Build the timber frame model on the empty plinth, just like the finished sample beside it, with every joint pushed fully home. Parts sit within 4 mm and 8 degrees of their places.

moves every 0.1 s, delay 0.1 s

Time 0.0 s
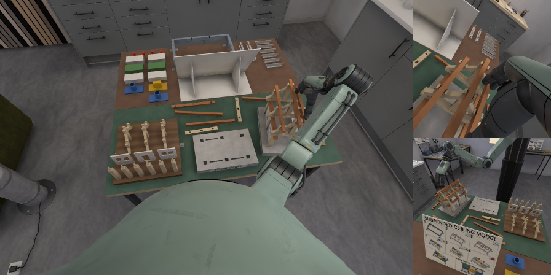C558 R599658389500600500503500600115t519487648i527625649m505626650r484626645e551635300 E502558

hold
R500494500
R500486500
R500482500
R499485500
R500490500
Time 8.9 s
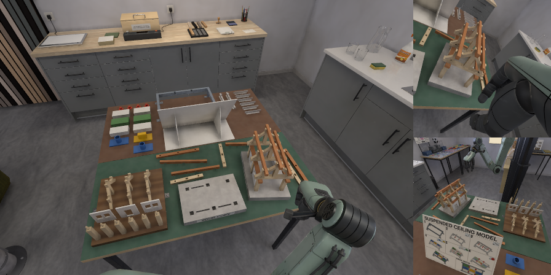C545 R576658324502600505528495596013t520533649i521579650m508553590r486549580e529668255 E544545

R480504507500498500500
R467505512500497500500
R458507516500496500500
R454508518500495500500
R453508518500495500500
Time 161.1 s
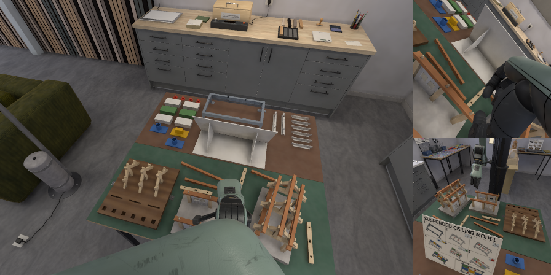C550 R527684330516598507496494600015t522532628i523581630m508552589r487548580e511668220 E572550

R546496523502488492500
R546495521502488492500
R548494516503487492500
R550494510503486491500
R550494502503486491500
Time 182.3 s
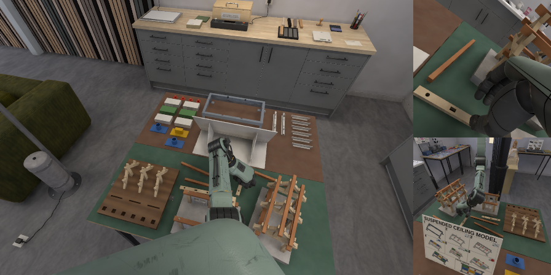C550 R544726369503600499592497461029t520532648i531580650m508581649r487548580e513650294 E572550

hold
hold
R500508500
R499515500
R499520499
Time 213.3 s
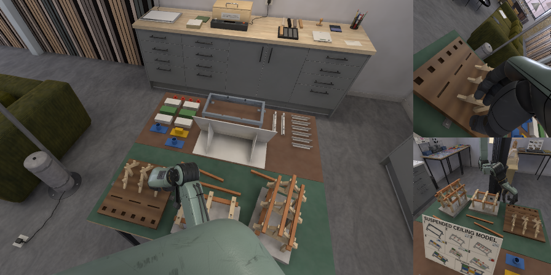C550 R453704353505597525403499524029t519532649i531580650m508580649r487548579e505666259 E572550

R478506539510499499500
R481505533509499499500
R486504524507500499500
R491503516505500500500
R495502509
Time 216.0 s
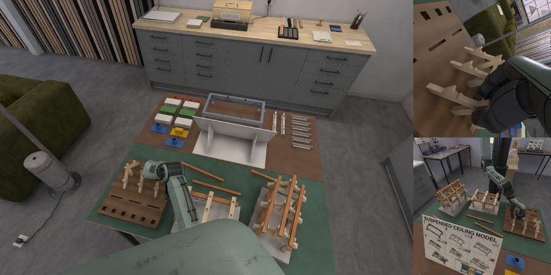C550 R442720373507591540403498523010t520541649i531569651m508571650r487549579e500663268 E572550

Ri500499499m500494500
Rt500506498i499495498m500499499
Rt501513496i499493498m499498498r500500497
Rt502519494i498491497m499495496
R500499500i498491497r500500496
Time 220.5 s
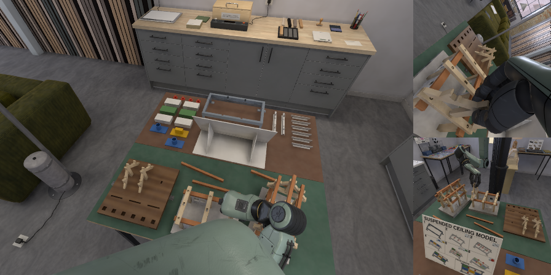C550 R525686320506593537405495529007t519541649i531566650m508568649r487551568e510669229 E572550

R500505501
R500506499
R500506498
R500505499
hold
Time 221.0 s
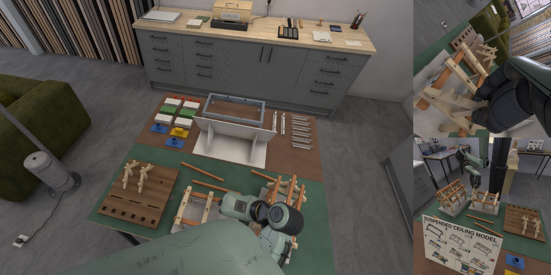C550 R525689320506593537405495529007t520541649i531566650m509568650r487551568e509669228 E572550

hold
Rt502508498i499494498m499497499
Rt501500500i500499500m500499500
Rt500499500i500501500m500501500
hold
Rt500500499i500501500m500501500
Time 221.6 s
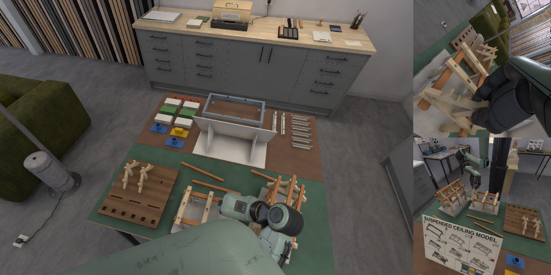C550 R525690320506593537405495529010t519539649i531567651m509569650r487551568e509669228 E572550

Rt500499500i500501500m500502500
Rt500495500i500505500m500505500r500500501
Rt500494500i499510499m500507500r500498506
Rt500496500i500508499m500505500r500499506
Rt501500500i500504500r500499507
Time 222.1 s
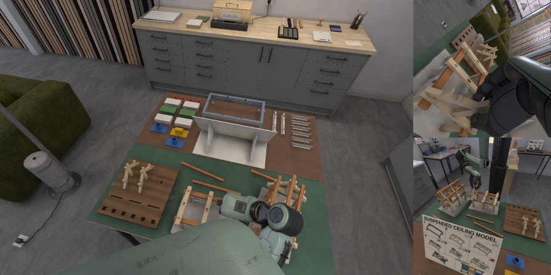C550 R525690320506593537405495529024t519534649i530576650m509576650r487550573e509669228 E572550

R500496500t500502500r500499506
R500487500t500502500r500499505
R500474500501501500500r500499503
R499463501502502500500
R489464506503502501500
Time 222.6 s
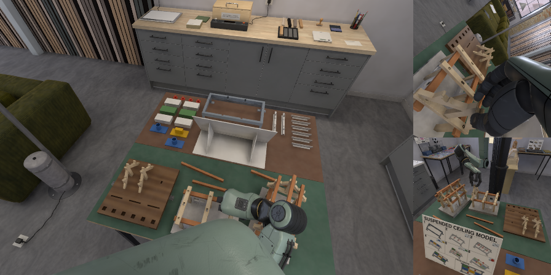C550 R525679320507592538405494531022t519536649i531577650m509576650r487548579e511669231 E572550

R473475515503503501500
R462489521
R459501523500500501500
R459510524499500501500
R458513525498499501500
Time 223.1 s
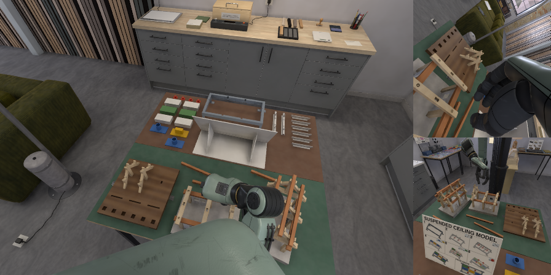C550 R506674331508592539406494534022t519536649i531577650m509576650r487548579e513669234 E572550

R457514525498499502500
R456515525498499502500
R456514526498498501500
R456514526498498501500
R456515525498499502500
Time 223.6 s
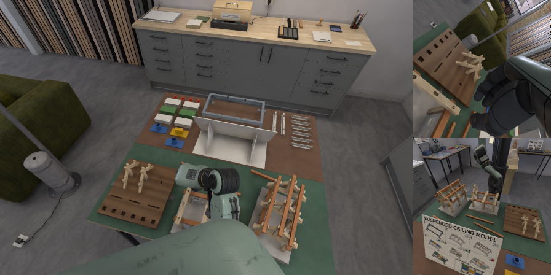C550 R481682345506594534405495532022t519536649i531577650m509577650r487548579e513669245 E572550

R456515525498499502500
R456514525498499501500
R456514525498499501500
R455515526498499502500
R456515526498499502500
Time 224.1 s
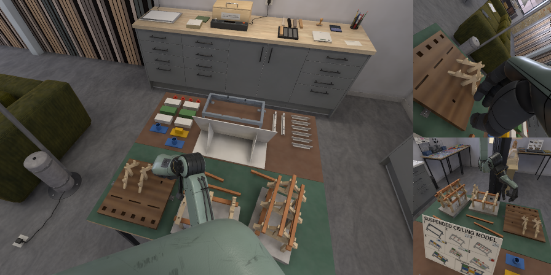C550 R457690359505596528405495531022t519536649i531577650m509577650r487548579e506666261 E572550

R456514525498499501500
R456514525498499501500
R456515525498499501500
R457516525498499502500
R459518524498499502500
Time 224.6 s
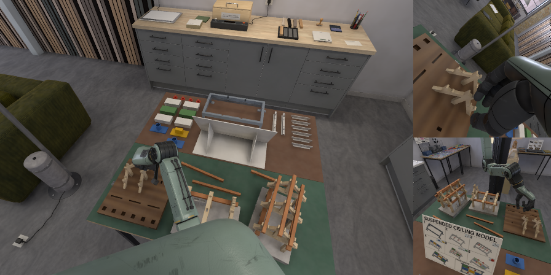C550 R432698373504597523405496530022t519536649i531577650m509577650r487548579e495658278 E572550

R466523520498499501500
R476527514499499501500
R488530506
R498531501
R502528499
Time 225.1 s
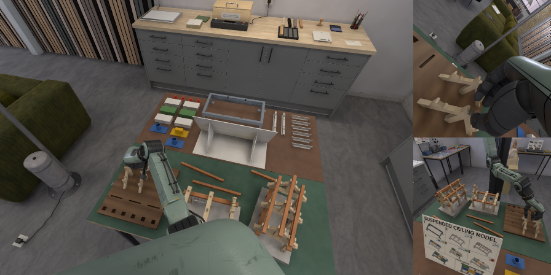C550 R421713379503598520404497529022t519536649i531577650m509577650r487548579e488652286 E572550

R502521499
R501515499
R500510499
hold
hold
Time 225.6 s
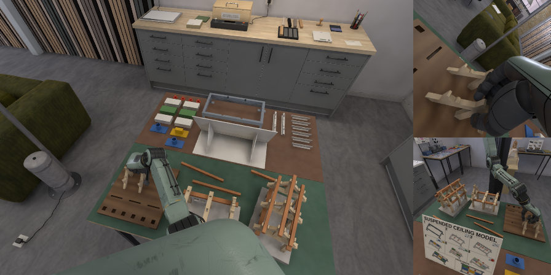C550 R421720379502598521404496529022t519536649i531577650m509577650r487548579e488652286 E572550

hold
Rt500501500i500498500m500499500
Rt500504500i500494500m500495500
Rt500505500i500494500
Rt500505500i500493500m500494500
Rt500504500i500493500m500494500
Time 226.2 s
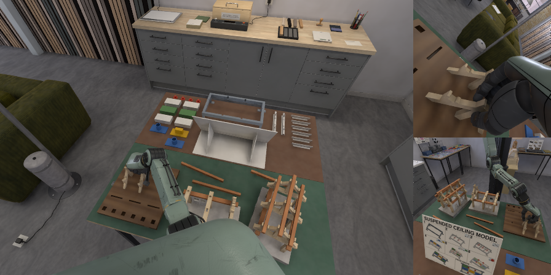C550 R421720379502598521404496529013t519540649i531571650m509572650r487548579e488652286 E572550

R500500500t500504500i500493500m500494500
Rt500502499i500498499m499499499
Rt501509497i499496498m499497498r500500498
Rt502515495i498494497m499495497r500500496
Rt502517495i498493497m500493497
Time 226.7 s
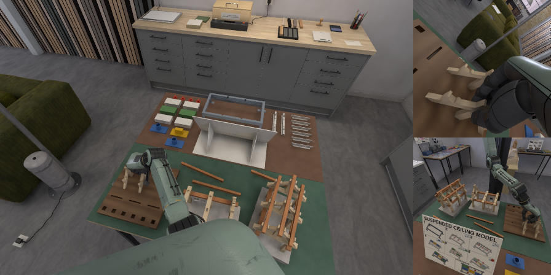C550 R421720379502598521404496529008t519541649i531567650m508569650r487548578e488652286 E572550

Ri498492497r500500496
R500494500r500500497
R500487500m499493497r500500497
R502479499r500501497
R504473497
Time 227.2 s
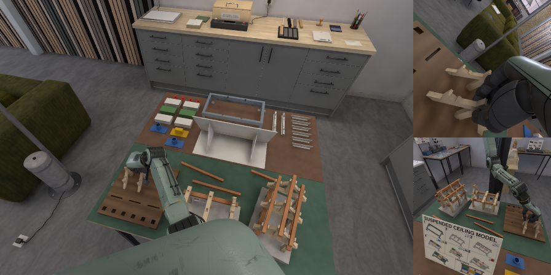C550 R421717379502598521404496529007t520542648i531568650m508569650r487548572e489652285 E572550

R511469493t501515495i499491497r500501497
R520467487
R528469481r500501498
R536475476
R541481473r500502499
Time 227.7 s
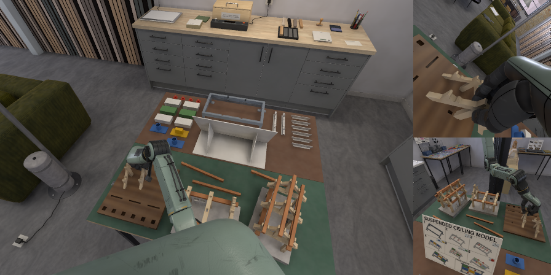C550 R434698370502598522404495529007t519542648i531567650m508569650r487550569e496659276 E572550

R542483472
R542484472
R543485472500500499500
R543485471
R543485471
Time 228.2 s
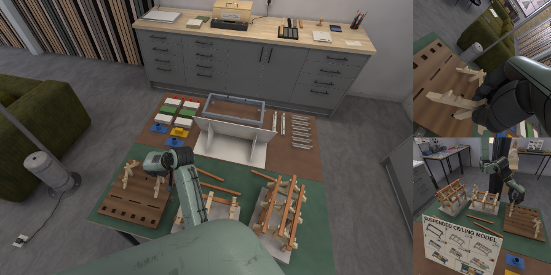C550 R455690357502597523404495529007t519542648i531567650m508569650r487552568e507666260 E572550

R543484472499501500500
R543485472
R543485472
R543485472
R543486471
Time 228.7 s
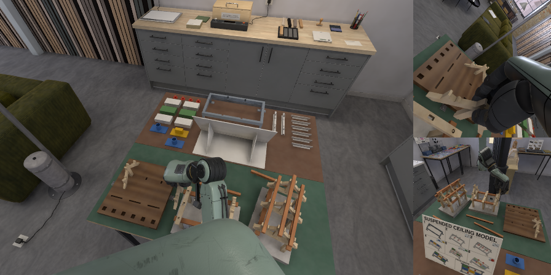C550 R479681341501597523405494530007t519542648i531567650m508569650r487552568e513669248 E572550

R543488471
R539497475
R531509480
R520516487498499498500
R510517494
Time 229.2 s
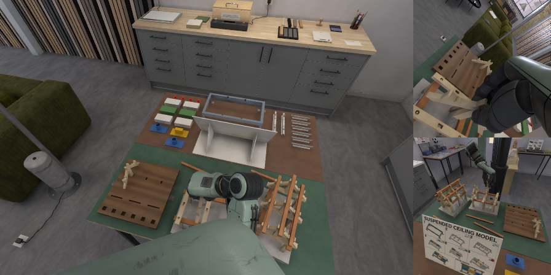C550 R500681327501597523405494529007t519542648i531567650m508569650r487552568e514669238 E572550

R503512499
R501505500
R500501500499500500500
hold
hold
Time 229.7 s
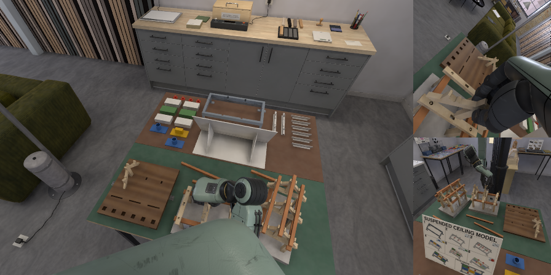C550 R501684327502598521404496529007t519542648i531567650m508569650r487552568e514669237 E572550

R501502498
R502505497501499500500
R501506498
R500505500
R500504502
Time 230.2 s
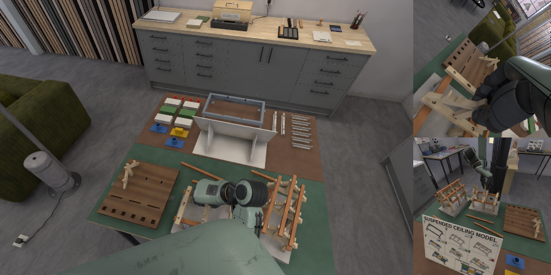C550 R501686326502598522404495528007t519542648i531567650m508569650r487552568e513669235 E572550

R499504502
R499505501i497491497r500500499
R500506499
R501506499501500501500
R501505499
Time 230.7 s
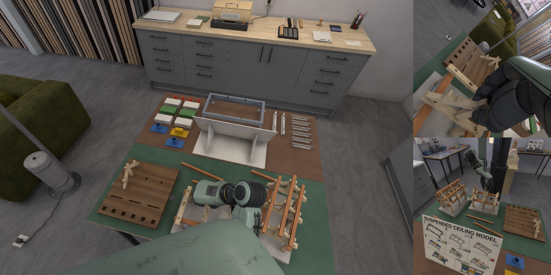C550 R501689326502598522404495528007t519542648i530567651m508569650r487552567e513669234 E572550

R500503500500500500500
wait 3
Rt501508498i499495498m500496498
Rt500501500i500499500m500499500
Rt500499500i500501500m500501500
Ri500501500
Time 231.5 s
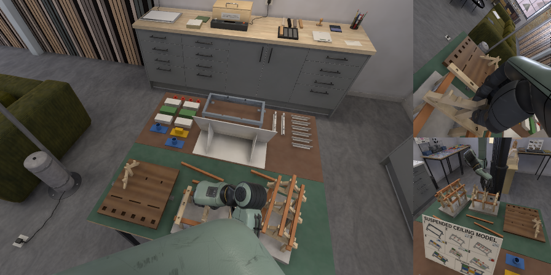C550 R501690326501597522404495528009t519540649i530568651m508569650r487552567e513669234 E572550

Rt500500499i500501500m500501500
Rt500499500i500501500m500502500
Rt500495500i500505500m500506500r500500501
Rt501493500i500508499m500506500r500498506
Rt501496500
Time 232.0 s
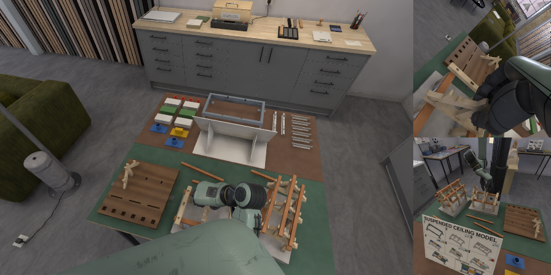C550 R501690326501598522404495528020t519536648i530573650m508575650r487551569e513669234 E572550

Rt501500500i500503500r500499506
R500495500r500499506
R500486500r500499506
R500475500r500499504
R499464500501501500500
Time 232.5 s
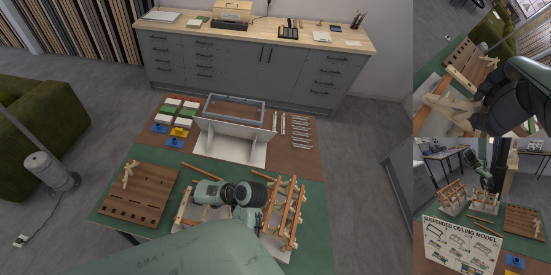C550 R501682326501597523404495528022t520536648i530577650m508577650r487549579e514669236 E572550

R490464505502502501500
R475474514503502501500
R463488521503501501500
R458502524
R457511526500500501500
